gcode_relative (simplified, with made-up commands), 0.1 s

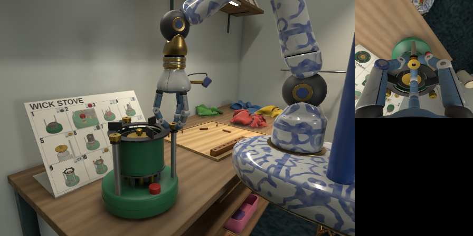R 322 268 225, 0 1 -100, -30 95 1, 21, tips 0 -19 146, 16 9 146, -16 10 146. Base. Camera -51 717 394, 60 -76 -25, -78 -63 1

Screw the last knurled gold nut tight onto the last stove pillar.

G91 G1 X0.0 Y0.0 Z0.0 A-0.1 B0.1 C-12.5 S6.6
